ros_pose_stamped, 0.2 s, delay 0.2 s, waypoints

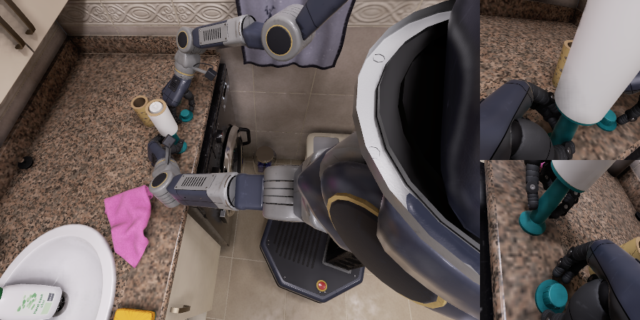R 576 -121 900, 0 0 -100, 42 91 0, 43, tips 15 18 124, 24 76 125, 6 76 125, -10 40 66, -21 39 60. L 544 -4 926, -1 -79 -62, -100 1 0, 19, tips 15 -30 124, 24 -63 125, 6 -65 125, -10 -43 56, -22 -42 51. Base. Camera 157 291 1595, 23 -39 -89, -93 -35 -9
right_pose: {position: {x: 0.5760, y: -0.1206, z: 0.8999}, orientation: {x: 0.216, y: 0.976, z: 0.000, w: 0.000}}
right_gripper: {position: 0.0428}
right_thumb: {thumb_x: 0.0150, thumb_y: 0.0183, thumb_z: 0.1243}
right_index: {index_x: 0.0236, index_y: 0.0762, index_z: 0.1251}
right_middle: {middle_x: 0.0059, middle_y: 0.0759, middle_z: 0.1251}
right_ring: {ring_x: -0.0098, ring_y: 0.0404, ring_z: 0.0660}
right_little: {little_x: -0.0214, little_y: 0.0391, little_z: 0.0596}
left_pose: {position: {x: 0.5438, y: -0.0040, z: 0.9261}, orientation: {x: 0.632, y: -0.639, z: 0.309, w: 0.311}}
left_gripper: {position: 0.0190}
left_thumb: {thumb_x: 0.0152, thumb_y: -0.0296, thumb_z: 0.1237}
left_index: {index_x: 0.0238, index_y: -0.0627, index_z: 0.1249}
left_middle: {middle_x: 0.0064, middle_y: -0.0645, middle_z: 0.1250}
left_ring: {ring_x: -0.0096, ring_y: -0.0426, ring_z: 0.0559}
left_little: {little_x: -0.0219, little_y: -0.0418, little_z: 0.0508}
base: {forward: 0.0000, left: 0.0000, turn_left: 0.000}

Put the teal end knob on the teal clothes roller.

right_pose: {position: {x: 0.5762, y: -0.1209, z: 0.9008}, orientation: {x: 0.219, y: 0.976, z: 0.001, w: -0.001}}
right_gripper: {position: 0.0091}
right_thumb: {thumb_x: 0.0151, thumb_y: 0.0311, thumb_z: 0.1242}
right_index: {index_x: 0.0236, index_y: 0.0647, index_z: 0.1250}
right_middle: {middle_x: 0.0059, middle_y: 0.0640, middle_z: 0.1251}
right_little: {little_x: -0.0212, little_y: 0.0391, little_z: 0.0597}
left_pose: {position: {x: 0.5424, y: -0.0040, z: 0.9221}, orientation: {x: 0.632, y: -0.640, z: 0.306, w: 0.312}}
left_gripper: {position: 0.0046}
left_thumb: {thumb_x: 0.0144, thumb_y: -0.0575, thumb_z: 0.1127}
left_index: {index_x: 0.0215, index_y: -0.0478, index_z: 0.1191}
left_middle: {middle_x: 0.0058, middle_y: -0.0497, middle_z: 0.1192}
left_ring: {ring_x: -0.0097, ring_y: -0.0429, ring_z: 0.0559}
left_little: {little_x: -0.0215, little_y: -0.0419, little_z: 0.0507}
base: {forward: 0.0003, left: 0.0002, turn_left: 0.000}
